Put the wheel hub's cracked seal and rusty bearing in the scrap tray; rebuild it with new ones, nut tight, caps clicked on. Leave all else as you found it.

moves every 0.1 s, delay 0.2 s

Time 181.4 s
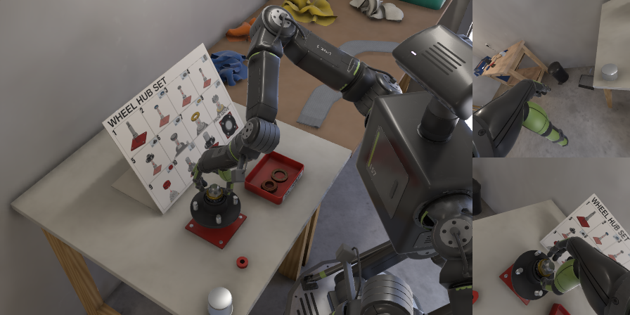C546 R485710429500600500405500530046t515516624i524578626m506577625r490540566l479539559e521639495 L522689320500600500599500514096t515512623i521394624m504394625r487393622l472396602e595689291

hold
Ri500495500m500495500
R501499501t500503500i500495500m500495500
Rt500503500i500495500m500495500
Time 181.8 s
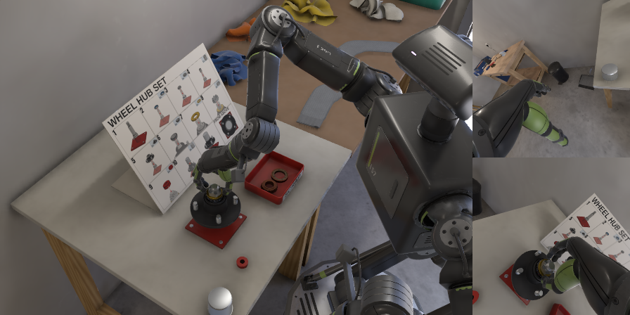C546 R485710429500600500405500531037t515521624i524573625m507572625r490540566l479539559e521639495 L522689320500600500599500514096t515512623i521394624m504394625r487393622l472396602e595689291

Rt500503500i500495500m500495500
Rt500503500i500495500m500495500
Rt500504500i500494500m500498500
Rt501507499i500496499m500496498
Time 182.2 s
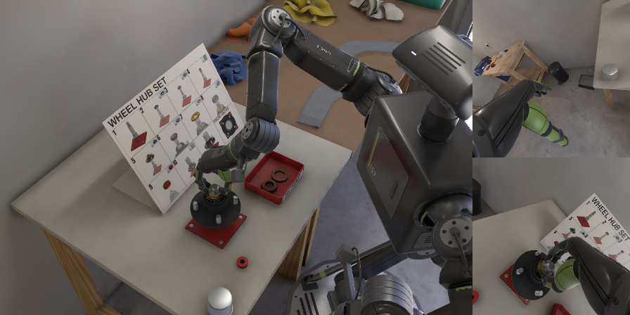C546 R485710429500600500405500531029t515523624i524567626m506567626r490540566l479539559e521639495 L522689320500600500599500514096t515512623i521394624m504394625r487393622l472396602e595689291

Rt502523493i498489496m499489495r500501498l500500498
Rt504536485i497482493m499482491r500500497l501500497
Rt505539483i497480492m499480490
R501499501500501500500t506539483i497479492m499478490r500500497l501501497
R501499501500509500500r500500497
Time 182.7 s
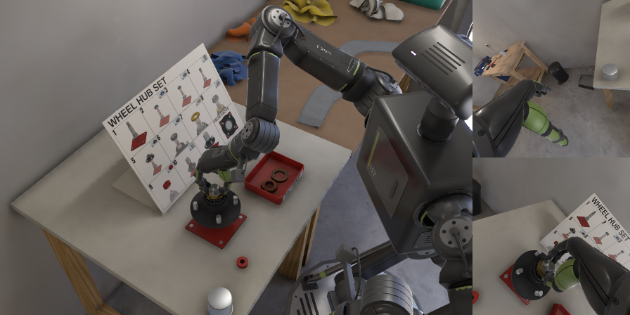C546 R485710429500600500405500531025t514526624i523566625m506567625r491540564l479539557e521639495 L522689320500600500599500514096t515512623i521394624m504394625r487393622l472396602e595689291

R501499501500519500500l500500498
R501499501500529500500r499500497l500500498
R501499501500535500500t507535485i498480493m501480491l500500498
R501499501500537500500t507536485r500501497l500501498
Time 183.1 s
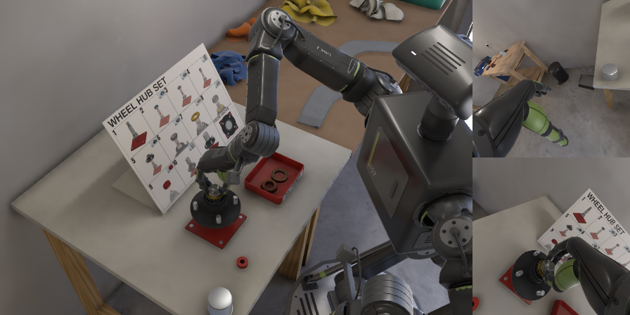C546 R485710429500600500416500554024t513527624i523566625m504565625r490540560l479540554e520639488 L522689320500600500599500514096t515512623i521394624m504394625r487393622l472396602e595689291

R501499501500536500500t507538483i497479492m501479490r500501498l500501498
R501499501499531500500r500501498
R501499501499524500500t506530489i497484495m500484493
R501499501500514500500t503511498i500495499m499494498r500500501l500500501e500500490
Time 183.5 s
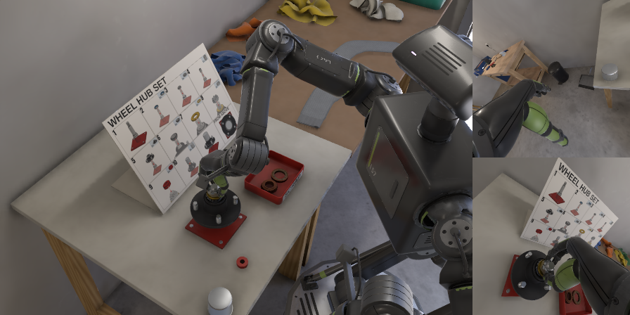C546 R485710429500600500450500587024t512527624i524565625m505566626r490541557l479541552e518641477 L522689320500600500599500514096t515512623i521394624m504394625r487393622l472396602e595689291

Rt502499500i501501500m499500500
Rt502497500i501504500m499502500
R501499502t502496500i500505500m499505500
Rt502489500i500512500m500511499r500500502l500500502
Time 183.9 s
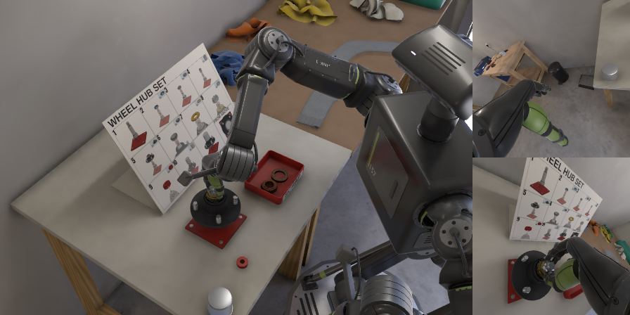C546 R485710429500600500466500594027t512525624i525567626m505567626r490541558l478541552e518641474 L522689320500600500599500514096t515512623i521394624m504394625r487393622l472396602e595688291

Rt503489500i499509500m501509499l500500503
Rt502494501r500499506l500500503
Rt501500500l500500503
Rm501500500r500500504
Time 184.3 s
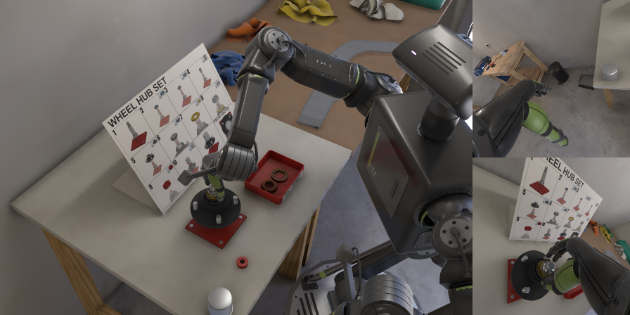C546 R485710429500600500466500594048t515514624i524577625m505577625r490541560l478541555e518641474 L522689320500600500599500514096t515512623i521394624m504394625r487393622l472396602e595688291

Rt500502500r500500502l500500502
Rr500500502
Rl501498502
hold
Rl501499501
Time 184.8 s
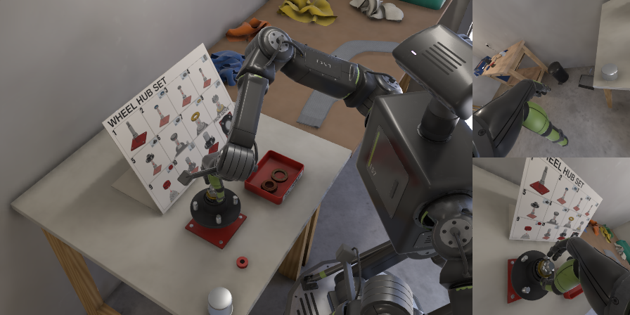C546 R485710429500600500466500594046t515516624i524578625m506577625r490540566l479539559e518641474 L522689320500600500599500514096t515512623i521394624m504394625r487393622l472396602e595688291

R501499501500498500500
R501499501500488500500
R501499501499477500500
R501499502499465500500
R500499502500457500500
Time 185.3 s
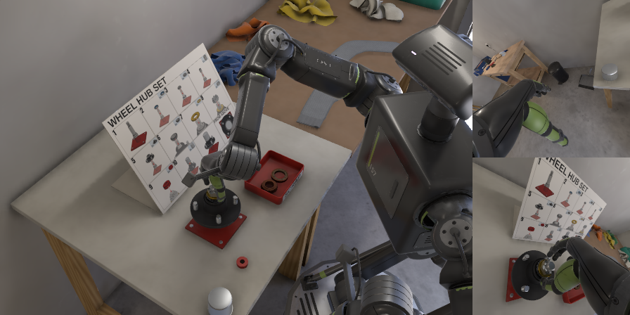C546 R485710429500600500449500586046t515516624i524578625m506577625r490540566l479539559e519640478 L522689320500600500599500514096t515512623i521394624m504394625r487393622l472396602e595688291

R500499502500454500500
R501499501499455500500e507500539
R501499501499462500500
R501499501500470500500
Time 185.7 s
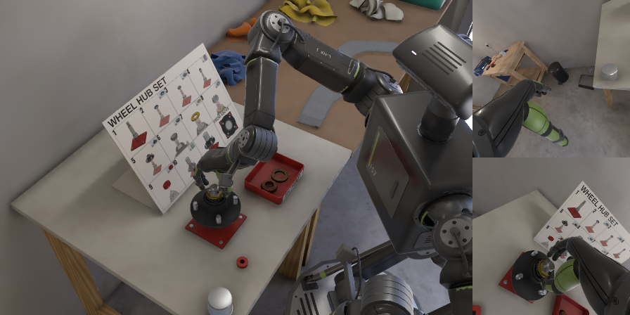C546 R485710429500600500407500536046t515516624i524578625m506577625r490540566l479539559e521639493 L522689320500600500599500514096t515512623i521394624m504394625r487393622l472396602e595689291

R501499501500483500500
hold
hold
Rt500505500i500495500m500495500
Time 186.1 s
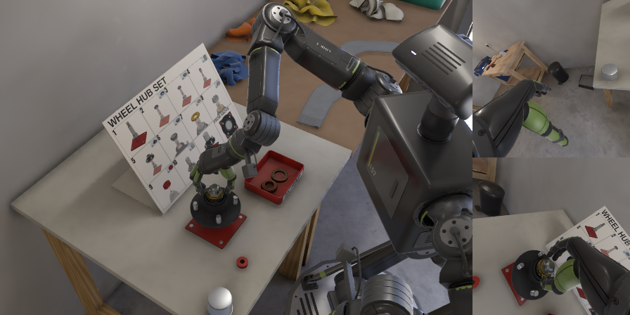C546 R485710429500600500400500508046t515516624i524578625m506577625r490540566l479539559e522641501 L522689320500600500599500514096t515512623i521394624m504394625r487393622l472396602e595689291

hold
Ri500495500m500495500
Rt500504500i500495500m500495500
Rt500504500i500495500m500495500
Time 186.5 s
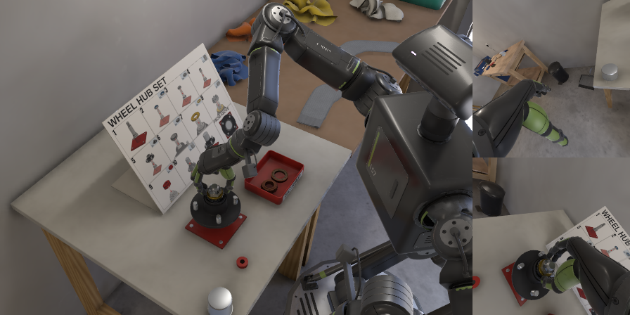C546 R485710429500600500400500509037t515521624i524573625m506572625r490540566l479539559e522641501 L522689320500600500599500514096t515512623i521394624m504394625r487393622l472396602e595689291

Rt500504500i500495500m500495500
Rt500504500i500495500m500495500
Rt500499500i500494500m500495500
Rt500508498i499496499m500497499r500500499
Rt502524492i498489496m499490495r500500497l500500498
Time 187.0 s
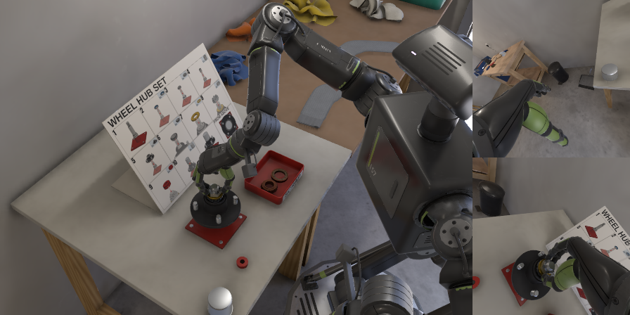C546 R485710429500600500400500509029t515523625i524566626m506566626r490540566l479539559e522641501 L522689320500600500599500514096t515512623i521394624m504394625r487393622l472396602e595689291

Rt504538484i497483493m499483491
R501499501t505540483i497481493m499481491r500500497l501500497
R501499501500501500500i497480493m499479490r500500497
R501499501500509500500t507538483r500500497l501501498
R500499501500519500500r500500497l500500498
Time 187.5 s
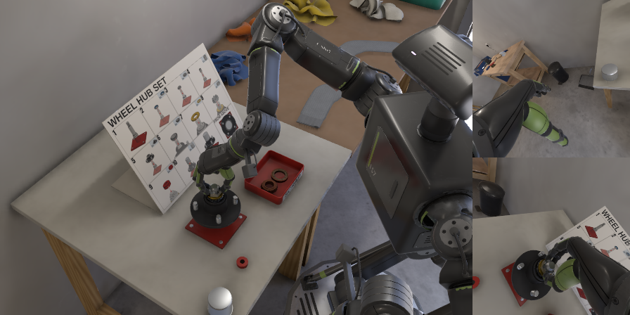C546 R485710429500600500400500509024t513527624i524566625m506567625r490540563l479539556e522641501 L522689320500600500599500514096t515512623i521394624m504394625r487393622l472396602e595689291

R500499501500529500500i497480493r500500497l500500498
R501499502500535500500
R501498502500537500500t512538483r500501497l500501498e496497466
R501498502500537499500
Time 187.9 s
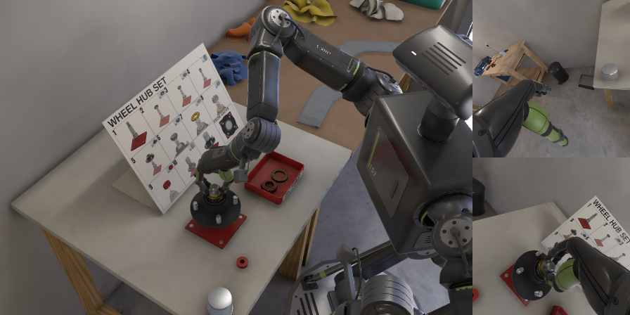C546 R485710429499600500408499540023t510528623i525565625m504566625r491540559l479539554e520640490 L522689320500600500599500514096t515512623i521394624m504394625r487393622l472396602e595689291

R501498502500532500500
R502498502500525500500t512530489i496486495m501484493
R502498502500514500500t506510498i498496499m500494498
Rt502499500i500502500m499500499r500500501
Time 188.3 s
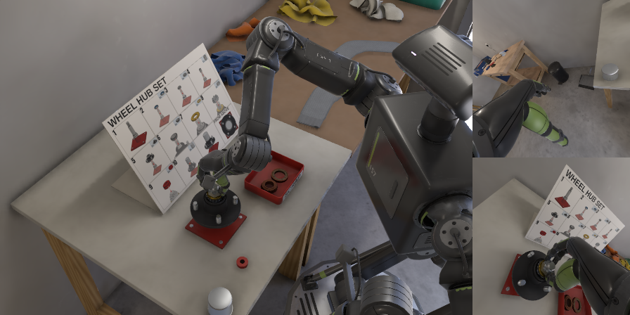C546 R485710429499600500438499579022t507528623i526564625m504567625r491541557l479540552e519640479 L522689320500600500599500514096t515512623i521394624m504394625r487393622l472396602e595689291

Rt502497500i500504500m499502499
R501498502499501499500t502495500i500505500m499506500
Rt505488501i500511500m501511501r500500502l500498502
Rt507488501i498511500m502508501r500498503l500499505
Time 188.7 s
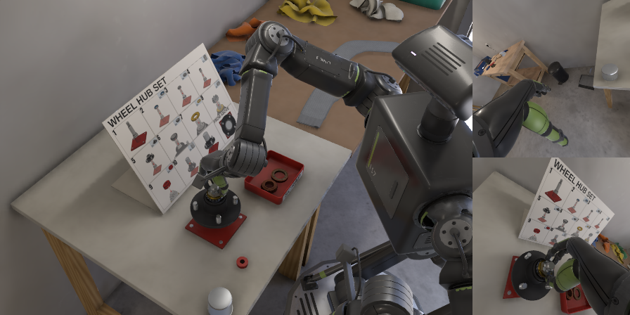C546 R485710429500600500445499584028t507525623i526568625m504568625r491540558l479540552e519640479 L522689320500600500599500514096t515512623i521394624m504394625r487393622l472396602e595689291

Rt505494501i498506500m502505500r499500505
Rt503500500r499500504l500500503
Rt501502500r500500503l500500502
Rr500500502l500500502
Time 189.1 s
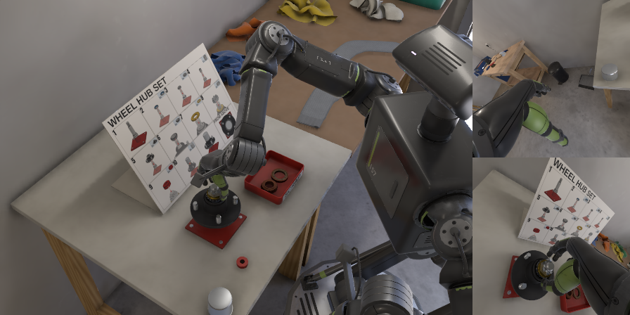C546 R485710429500600500446500584048t514515624i524578625m506577625r490540563l479539557e519640479 L522689320500600500599500514096t515512623i521394624m504394625r487393622l472396602e595689291

Rr500500502
hold
Rr500501501
hold
R501499501500498500500l501500501
R501499501500491500500
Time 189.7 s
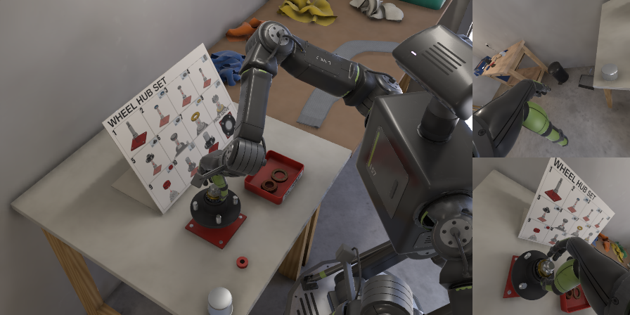C546 R485710429500600500446500584047t514516624i524578625m506578625r490540566l478539559e519640479 L522689320500600500599500514096t515512623i521394624m504394625r487393622l472396602e595689291

R501499502500483500500
R501499502500479500500
R501499501500480500500
R501499501500488500500
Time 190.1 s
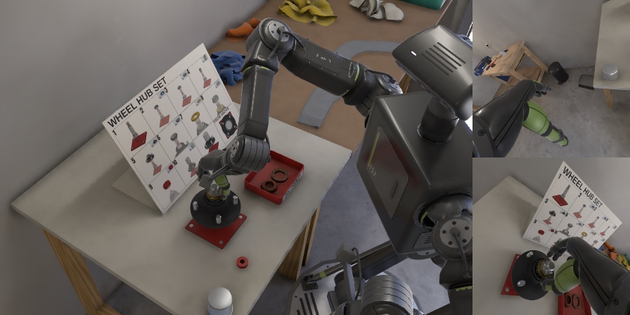C546 R485710429500600500429500570047t515516624i524578625m506578625r490541566l479539560e519640483 L522689320500600500599500514096t515512623i521394624m504394625r487393622l472396602e595689291

hold
hold
Rt500505500i500495500m501495500
hold
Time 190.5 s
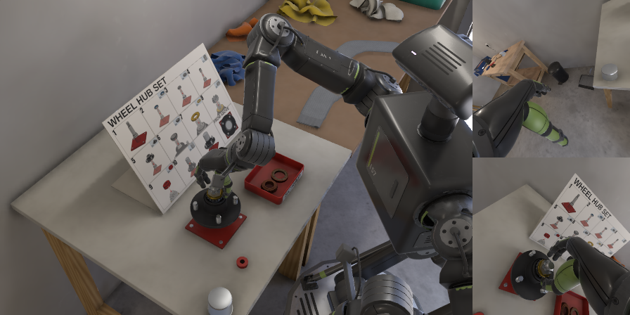C546 R485710429500600501422500562047t515516624i524578625m506578625r490541566l479539560e519640486 L522689320500600500599500514096t515512623i521394624m504394625r487393622l472396602e595689291

Ri500495500m500495500
Rt500504500i500495500m500495500
Ri500495500m500495500
Rt500503500i500495500m500495500
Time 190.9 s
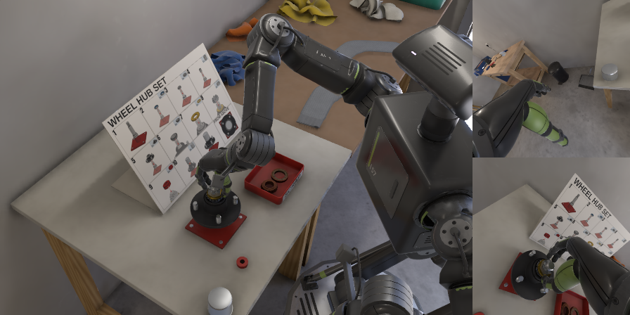C546 R485710429500600500422500562034t515522624i524571625m506570625r490541566l479539560e519640486 L522689320500600500599500514096t515512623i521394624m504394625r487393622l472396602e595689291

Rt500504500i500495500m500495500
Ri500495500m500495500
Rt500499500i499500500m500495500
Rt502514497i499493498m500493497r500500499l500500499
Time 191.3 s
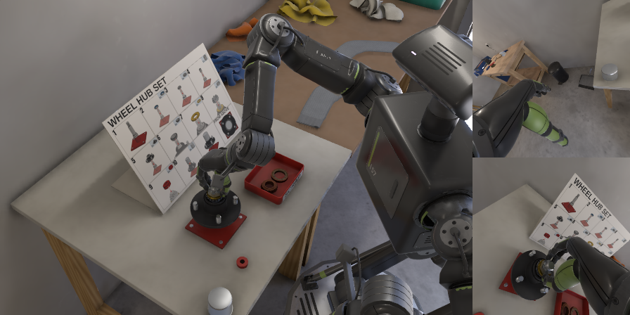C546 R485710429500600501422500562028t514524624i524567626m506566626r490541566l479539560e519640486 L522689320500600500599500514096t515512623i521394624m504394625r487393622l472396602e595689291

Rt503530490i498485495m499487494r500500497l500500497
Rt505541482i497479492m499481490
R501499500499501500500m499480490r500500497l501500497
R501499501499508500500i497479492m499478489r500500497l501501498
R501499501499517500500t506535485i497481493m498479490l501501498
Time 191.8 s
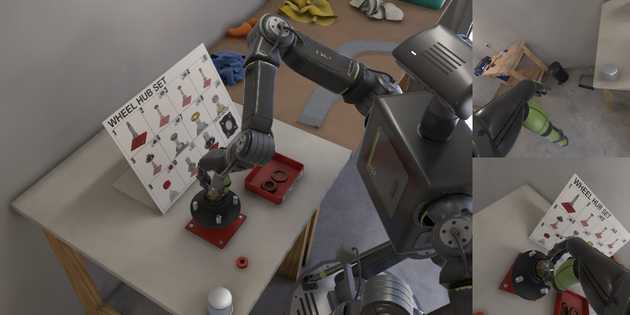C546 R485710429500600500422500563024t513527624i524565625m507566625r490540563l479539557e519640486 L522689320500600500599500514096t515512623i521394624m504394625r487393622l472396602e595689291

R501499500500525500500t508539483i496479492m498477489r500500497l500500498e499500479
R501499501500531500500l500500498
R502499501500533500500t514538483r500501497l500500498
R502499501499533500500t516538483i496481493l500501498
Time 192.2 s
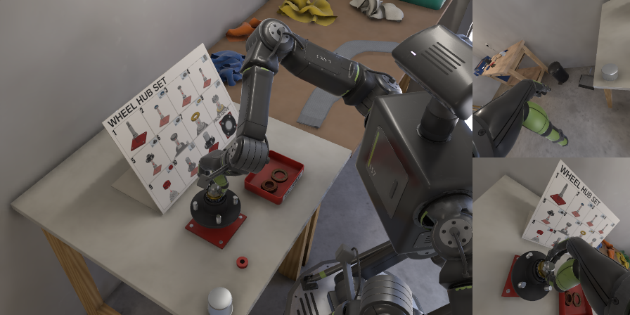C546 R485710429499600501448499585023t507528623i525563625m510566626r490540560l479540554e519640478 L522689320500600500599500514096t515512623i521394624m504394625r487393622l472396602e595689291

R502499501499528499500t518538483r500501498l500501498
R502499501499522499500t516530489i496485495m495482492
R503499501500513500500t506511498i498495498m498494498r500500501l500500501
R503499501500506500500t501499500i500502500m500501500
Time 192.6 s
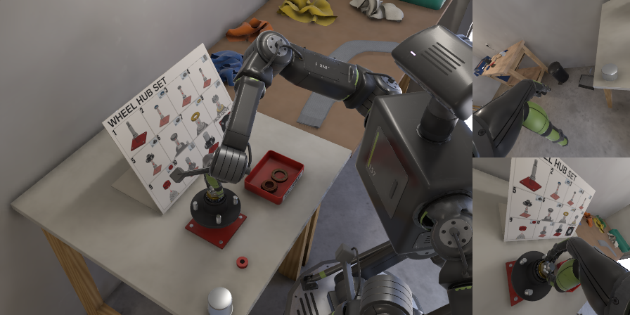C546 R484710429500600500485500599021t505528623i525563625m511564625r491541557l479541552e517643471 L522689320500600500599500514096t515512623i521394624m504394625r487393622l472396602e595689291

R503499501t501497500i500504500m501503500
Rt502495500i500505500m501504500l500499500
Rt507487501i499513500m500512500r500499503l501498503
Rt508489501i499513500m497511500r500498503
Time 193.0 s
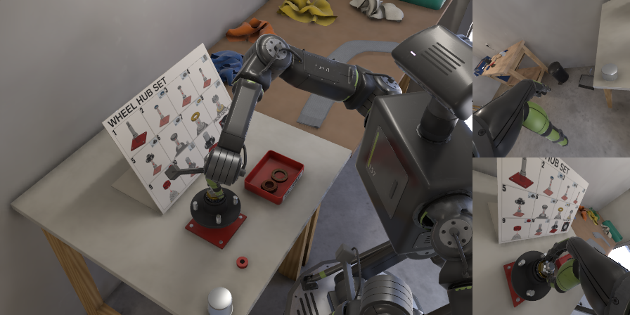C546 R485710429500600500490500600028t505525623i526568625m511568625r491541558l478541553e517644471 L522689320500600500599500514096t515512623i521394624m504394625r487393622l472396602e595689291

Rt507494501i498508500m497507500r500498503
Rt504499501i499501500m496501500r500500502l500500502
Rt503501501i499498500r500500502
Rr500500502l500500502
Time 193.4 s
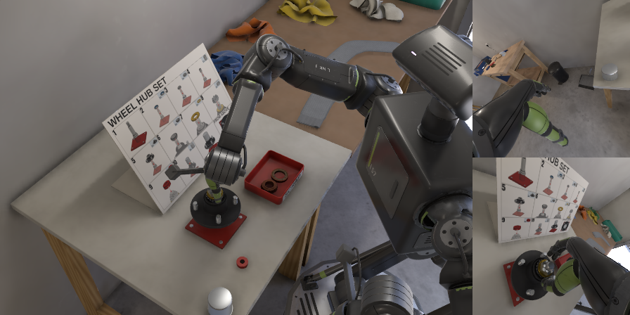C546 R485710429500600500490500600049t513515624i524579625m508578625r491539562l479539556e517644471 L522689320500600500599500514096t515512623i521394624m504394625r487393622l472396602e595689291

Rr500500502l500500502
hold
Rr499500502l500500502
Rr499501501l500500501
R501497501r500501501
R501488501
R501477501e508484498
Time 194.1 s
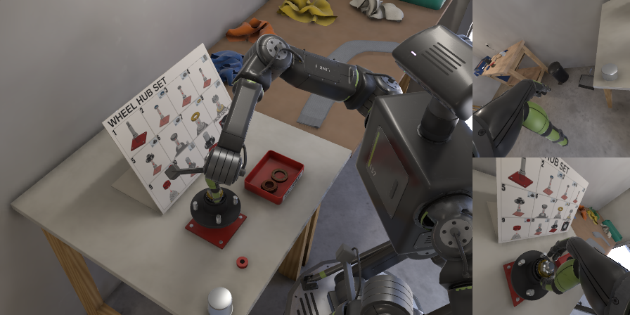C546 R485710429500600500490500600047t515516625i524578625m506578625r490540566l479539560e517644471 L522689320500600500599500514096t515512623i521394624m504394625r487393622l472396602e595689291

R501468501e513476496
R502465500500499500500t500501500e513479496
R505475495500495500500t501509499i500496500m500496500r500500499l500500499e509487495
R508490489500490500500t500503500m500497500r499500500l501500500e508489491
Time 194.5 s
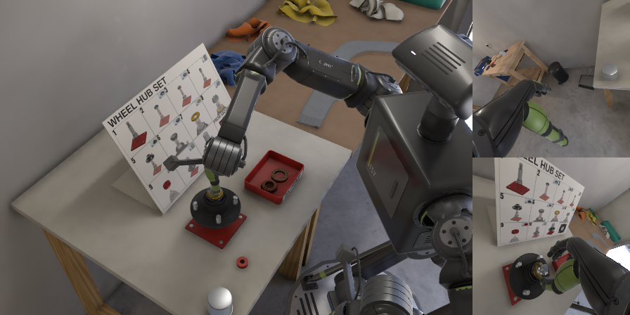C546 R485699429500600500490500600047t515516625i524578625m506578625r490540566l479539560e522636470 L522689320500600500599500514096t515512623i521394624m504394625r487393622l472396602e595689291

R511506483500486500500t501512498i500494499m500494499r500500499l500500499e508491487
R513516479500484500500t500498500i500499500m500499500r500500501l500500501e504498486
R514522478500483500500m500501500e501503487
R514523478499482500500
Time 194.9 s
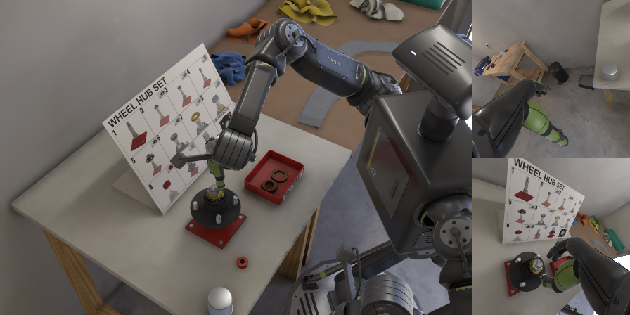C546 R488698423500600500474500597033t515525624i524573625m506573625r490540565l479539559e524632465 L522689320500600500599500514096t515512623i521394624m504394625r487393622l472396602e595689291

R514523478499482500500i500501500
R514523478500482500500e491519489
R514524478500483500500e486528492
R513524478499483500500e486530492
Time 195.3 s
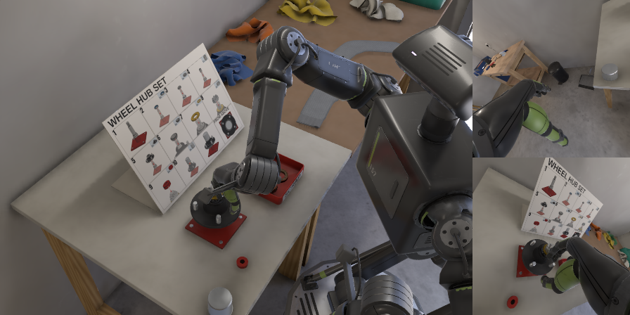C546 R494708412500600500449500586040t515520624i524574625m506575625r490540566l478539560e523637461 L522689320500600500599500514096t515512623i521394624m504394625r487393622l472396602e595689291

R513525478499482500500e487532490
R513528479499483500500e488536489
R510534484499487500500e489540491
R507536490500492500500e490543494
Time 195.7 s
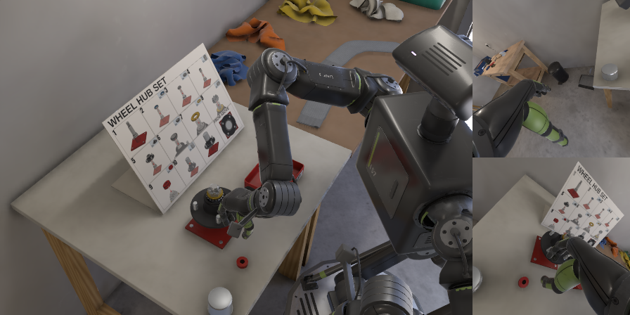C546 R500719402500600500428500570040t515520624i524574625m506575625r490540566l478539560e517651457 L522689320500600500599500514096t515512623i521394624m504394625r487393622l472396602e595689291

R504533496e492540497
R501527500499499501500e495532498
R500515501e498517499
R501504501e500506498
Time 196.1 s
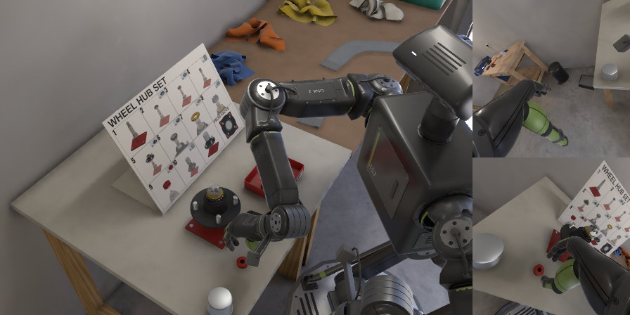C546 R502734398501600501421500562040t515520624i524574625m506575625r490540566l478539560e513668455 L522689320500600500599500514096t515512623i521394624m504394625r487393622l472396602e595689291

hold
hold
R500505502e499510500
R500512502e498521501
